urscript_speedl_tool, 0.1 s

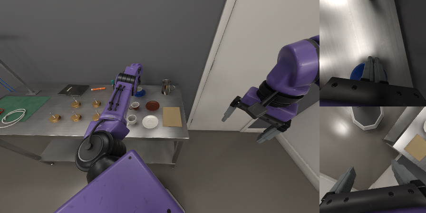R 263 290 186, 0 100 0, -69 0 72, 94. L -230 570 756, -31 94 15, 43 0 90, 6. Camera 614, 0 73 69, 100 0 0

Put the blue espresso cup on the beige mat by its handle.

speedl(in_tool([0.000, 0.000, 0.000, 0.00, 0.00, 0.00]), a=5) # right
rq_move(0) # right
speedl(in_tool([0.017, 0.000, -0.047, 0.00, 0.00, 0.00]), a=5) # left
rq_move(255) # left
